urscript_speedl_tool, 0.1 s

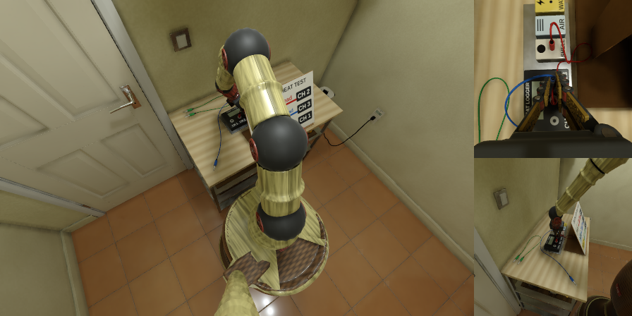R 50 875 739, 37 90 24, 55 0 -84, 12. Base. Camera 957, 0 90 44, 100 0 0

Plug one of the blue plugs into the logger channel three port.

speedl(in_tool([0.004, 0.003, 0.001, 0.00, 0.00, 0.00]), a=5)
rq_move(203)
set_base([0.000, 0.000, 0.00])
